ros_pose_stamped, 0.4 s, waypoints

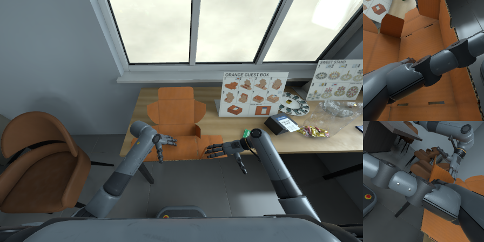R 409 -239 777, 1 20 -98, 0 98 20, 96, tips 124 2 32, 33 143 96, 6 153 101, -22 141 100. L 447 124 794, -12 24 -96, -47 84 27, 96, tips 124 -2 32, 33 -144 95, 6 -160 92, -22 -146 96. Base. Head -1 50. Camera 124 -1 1440, 64 -1 -77, -1 -100 0
right_pose: {position: {x: 0.4087, y: -0.2393, z: 0.7773}, orientation: {x: -0.001, y: 0.995, z: 0.100, w: 0.006}}
right_gripper: {position: 0.0960}
right_thumb: {thumb_x: 0.1241, thumb_y: 0.0020, thumb_z: 0.0323}
right_index: {index_x: 0.0334, index_y: 0.1430, index_z: 0.0960}
right_middle: {middle_x: 0.0056, middle_y: 0.1527, middle_z: 0.1014}
right_ring: {ring_x: -0.0215, ring_y: 0.1412, ring_z: 0.1002}
left_pose: {position: {x: 0.4471, y: 0.1243, z: 0.7937}, orientation: {x: 0.248, y: -0.959, z: -0.133, w: 0.027}}
left_gripper: {position: 0.0960}
left_thumb: {thumb_x: 0.1240, thumb_y: -0.0015, thumb_z: 0.0319}
left_index: {index_x: 0.0334, index_y: -0.1436, index_z: 0.0951}
left_middle: {middle_x: 0.0056, middle_y: -0.1597, middle_z: 0.0924}
left_ring: {ring_x: -0.0220, ring_y: -0.1455, ring_z: 0.0957}
base: {forward: 0.0000, left: 0.0000, turn_left: 0.000}
head: {pan: -0.011, tilt: 0.875}

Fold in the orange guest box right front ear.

right_pose: {position: {x: 0.4464, y: -0.1906, z: 0.7767}, orientation: {x: 0.001, y: 0.995, z: 0.100, w: 0.005}}
right_thumb: {thumb_x: 0.1243, thumb_y: 0.0007, thumb_z: 0.0315}
right_index: {index_x: 0.0336, index_y: 0.1429, index_z: 0.0961}
right_middle: {middle_x: 0.0056, middle_y: 0.1538, middle_z: 0.1004}
right_ring: {ring_x: -0.0219, ring_y: 0.1446, ring_z: 0.0973}
left_pose: {position: {x: 0.4440, y: 0.1277, z: 0.7834}, orientation: {x: 0.242, y: -0.955, z: -0.168, w: 0.044}}
left_thumb: {thumb_x: 0.1242, thumb_y: -0.0001, thumb_z: 0.0317}
left_index: {index_x: 0.0325, index_y: -0.1387, index_z: 0.1009}
left_middle: {middle_x: 0.0056, middle_y: -0.1498, middle_z: 0.1060}
left_ring: {ring_x: -0.0220, ring_y: -0.1435, ring_z: 0.0977}
base: {forward: 0.0000, left: 0.0000, turn_left: 0.001}
